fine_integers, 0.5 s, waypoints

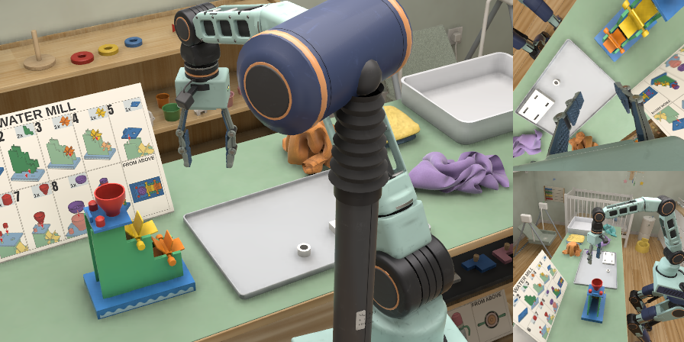R 526 192 231, 0 0 -100, 37 93 0, 72. Base. Camera -823 464 1070, 81 -22 -54, -29 -96 -3
52593,19192,23124,5994,30829,13,7220,0,0,0

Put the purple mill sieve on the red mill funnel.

58808,2137,16234,5702,30816,-46,7223,5,-4,0
